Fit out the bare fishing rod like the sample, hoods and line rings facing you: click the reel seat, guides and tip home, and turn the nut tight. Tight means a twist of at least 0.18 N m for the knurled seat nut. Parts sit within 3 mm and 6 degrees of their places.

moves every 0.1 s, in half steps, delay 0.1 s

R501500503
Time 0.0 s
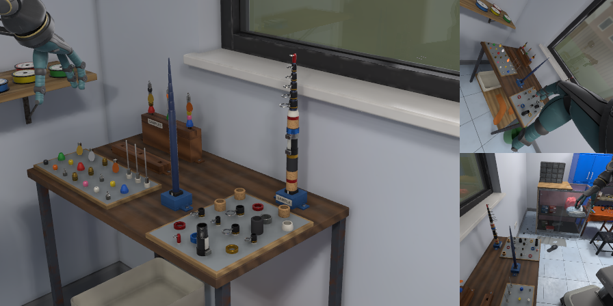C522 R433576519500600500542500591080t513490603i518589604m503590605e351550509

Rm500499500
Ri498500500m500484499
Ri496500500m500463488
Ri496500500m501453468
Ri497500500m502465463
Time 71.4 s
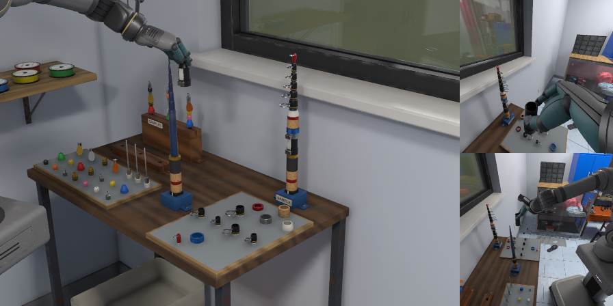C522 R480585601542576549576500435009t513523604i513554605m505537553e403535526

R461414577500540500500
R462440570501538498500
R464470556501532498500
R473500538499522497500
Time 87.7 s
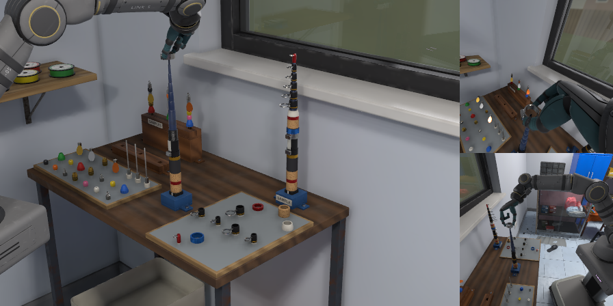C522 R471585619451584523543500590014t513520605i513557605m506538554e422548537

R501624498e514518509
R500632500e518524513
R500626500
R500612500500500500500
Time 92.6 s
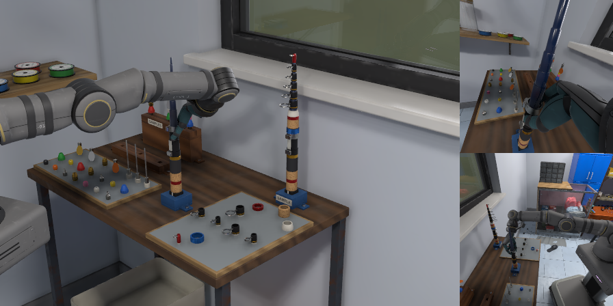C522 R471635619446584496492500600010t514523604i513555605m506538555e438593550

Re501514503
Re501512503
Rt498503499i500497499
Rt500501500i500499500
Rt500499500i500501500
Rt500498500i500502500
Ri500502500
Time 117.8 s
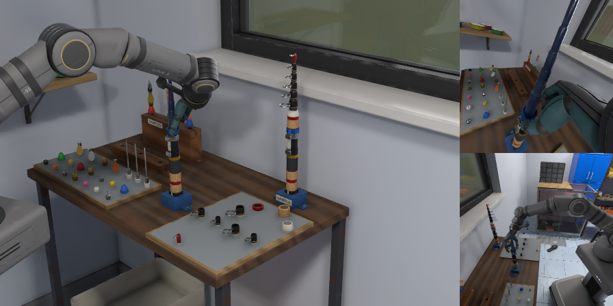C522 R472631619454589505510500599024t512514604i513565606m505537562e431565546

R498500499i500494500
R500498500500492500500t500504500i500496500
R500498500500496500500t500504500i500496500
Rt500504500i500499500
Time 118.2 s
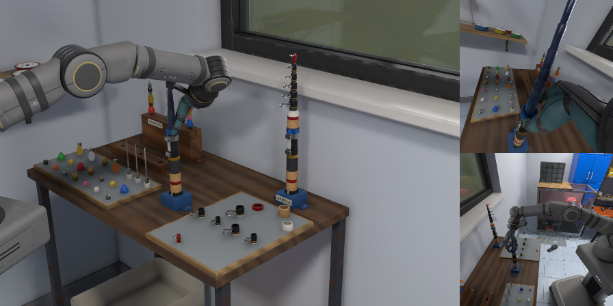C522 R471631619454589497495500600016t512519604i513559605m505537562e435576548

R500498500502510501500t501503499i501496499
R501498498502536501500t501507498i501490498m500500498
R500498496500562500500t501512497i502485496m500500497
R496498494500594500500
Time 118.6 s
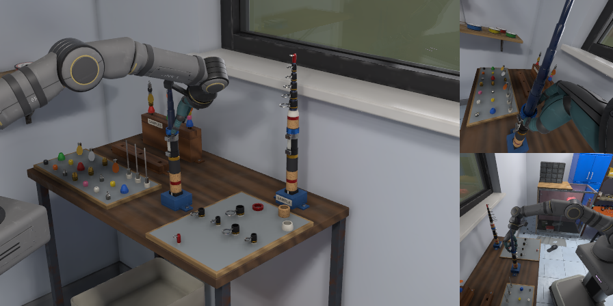C522 R472631619453588503506500600014t513520604i513557605m505537561e434573548

R495498491500618500500t502513497m500500497e415370464
R492498489498634499500t503512497i501490497
R494500486498636499500t503513497i501488497m500500497
R493500488498614499500
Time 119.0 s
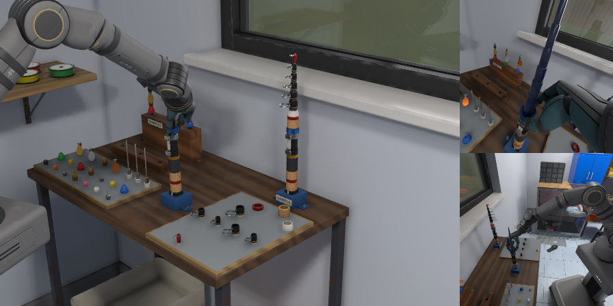C522 R471630619466588532569500573012t512521604i513556605m505537558e422551542

R494502490498584499500m500500497
R495504496497562501500
R496504500499552502500
R495504502500552500500m500501498
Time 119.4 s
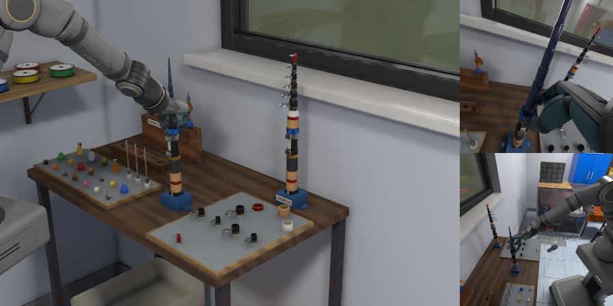C522 R471631618484589544595501532012t512521604i513556605m505537555e409544543

R495506502500554500500e371542597
R496504503498560499500e347578610
R496500505498564499500
R494496508497568496500
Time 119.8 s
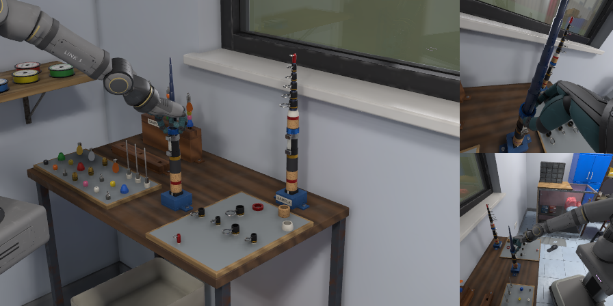C522 R471632617500588547600502495013t513521604i513555605m505538553e389549558

R493494510497578496500
R492496512497598496500
R492498512498614499500
R491500509496624498500
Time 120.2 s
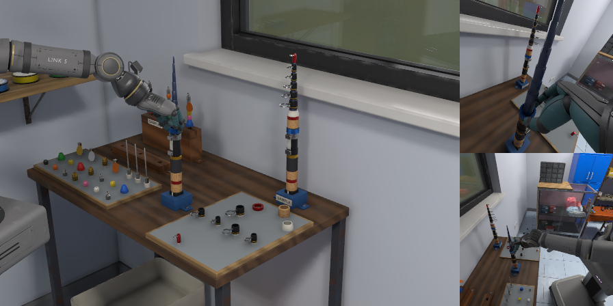C522 R470631618523589541585502448013t512521604i513556605m505538553e368575573

R493500505496622498500
R496500503496606498500
R498500499496584498500
R500500496496550498500
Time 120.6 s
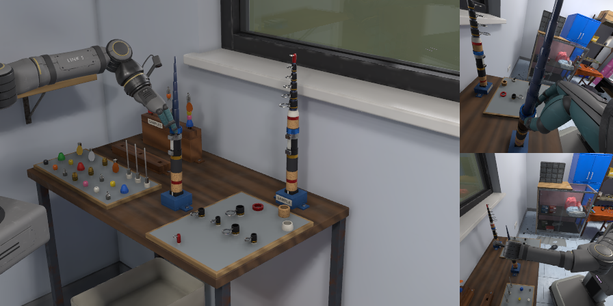C522 R470631619544589517533502406013t511521604i513556605m505538553e382592578

R500500496
hold
R499500497499502502500t503508498i501492498
Rt503505499i501496499
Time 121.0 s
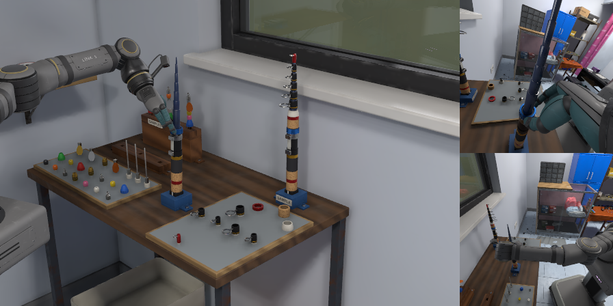C522 R470631619546588508518500402013t512521604i513556605m505538553e394593577

Rm500500501
Rt501504499i500497499
Rt500501500i500498500m500499500
R500498500500498500500t500499500i500499500m500500499
R500500500500496500500t499499500i500501500
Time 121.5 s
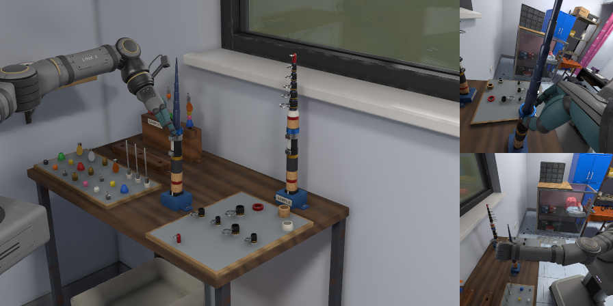C522 R470631618546589508517500402014t513521604i513557606m505537553e395593577

R502500501500488500500t500498500i500501500
R503500499500464500500t500497500i500502500
R503498495500438500500t500494500i500506500m500500502e384490502
R502498492500410500500t500495500m500500505
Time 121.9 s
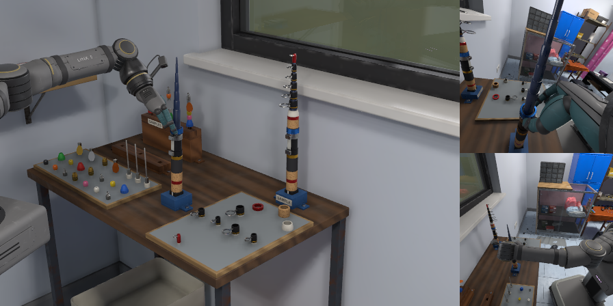C522 R470631619545589512525500403017t513519604i513559606m505538553e390592578

R504498491500386500500t500497500e373450478
R507498490501380498500m500500505
R508498488500384496500m500500504
R508502488499396497500m500499504
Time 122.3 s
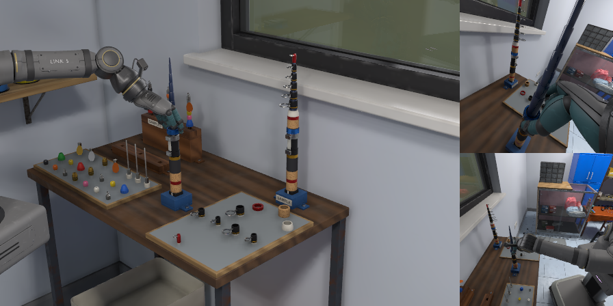C522 R470631619525589539582502442024t513514604i513564606m505537559e369584576

R506502492499412497500m500499503
R506500496501428498500
R504498500501438498500
R506496501501442498500e641408402
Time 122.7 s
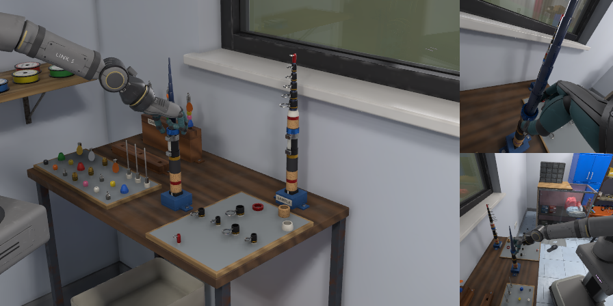C522 R470632618505589546599501486024t513514604i513564606m505536562e379557565

R505492503500442500500
R505490503500436500500e628464404
R505488504501430498500e605486424
R506490505503424499500
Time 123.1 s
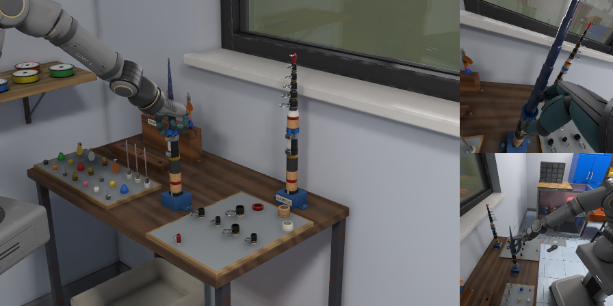C522 R471632618487589544597501526024t513514604i513564606m505536562e402544549

R505494507503416499500
R507500508502396501500
R507502508501378503500
R506504505499372502500
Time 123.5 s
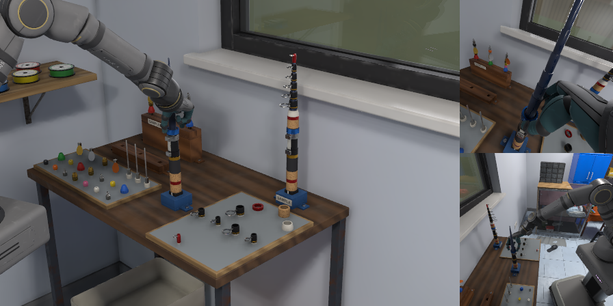C522 R471630619468589533570499572024t513514604i513564606m505536562e415547543

R503504504499378502500
R499506502499396502500
R500504500499418502500t500503500i500496500
R499504497497448501500t500505500i500494500
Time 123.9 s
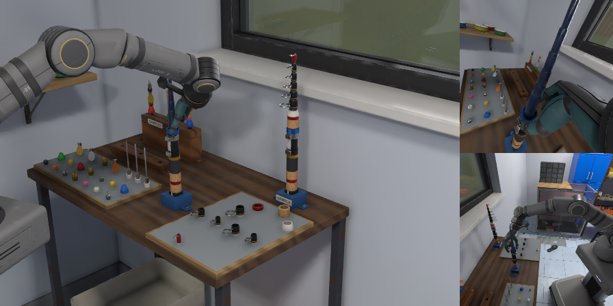C522 R471630619454589504507499600023t513514604i513564606m505536562e430566548

R498500499499472502500i500494500
Rt500504500i500494500
R500500500500496500500t500504500i500494499
R500500500i500498499
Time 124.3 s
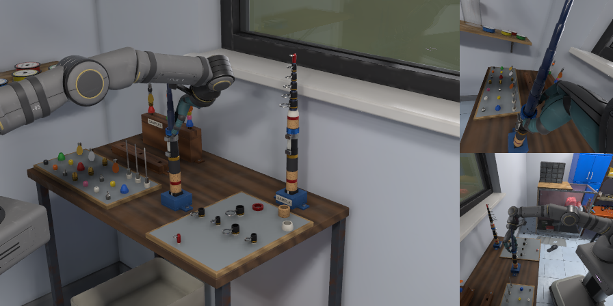C522 R471631619453588495489500599016t513518604i513559606m505536562e435581551

R500500500500504500500i500494499
R500498500500524500500t501509498i502490497m500500498
R501498498500546500500t501513497i502485496m500500497
R498498495500570500500
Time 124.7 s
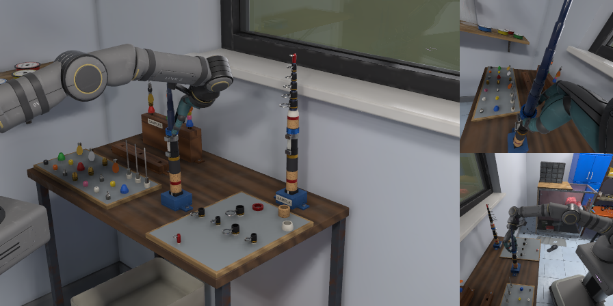C522 R471631619453588496492500600014t513519605i513556605m505536562e435579550

R497498492500592500500t501513497m500500497
R495498491500610500500e417374469
R494500490500620500500t502514497m500500497
R494500488498620499500
